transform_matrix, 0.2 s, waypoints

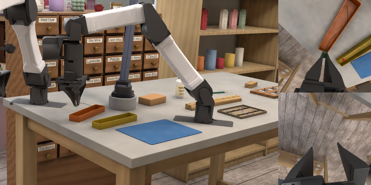R 400 -296 115, -4 0 -100, 3 100 0, 75. L 221 -97 63, 0 1 -100, -9 100 1, 9. Camera 1592 392 432, -95 -20 -22, -22 98 5
right matrix: -0.999 0.032 -0.042 0.400 0.031 0.999 0.005 -0.296 0.042 0.004 -0.999 0.115; gripper: 0.075
left matrix: -0.996 -0.089 -0.003 0.221 -0.089 0.996 0.011 -0.097 0.002 0.011 -1.000 0.063; gripper: 0.009

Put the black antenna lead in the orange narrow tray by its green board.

right matrix: -0.999 0.031 -0.042 0.400 0.031 1.000 0.005 -0.296 0.042 0.004 -0.999 0.115
left matrix: -0.990 -0.144 -0.003 0.222 -0.144 0.989 0.012 -0.100 0.002 0.012 -1.000 0.048; gripper: 0.005
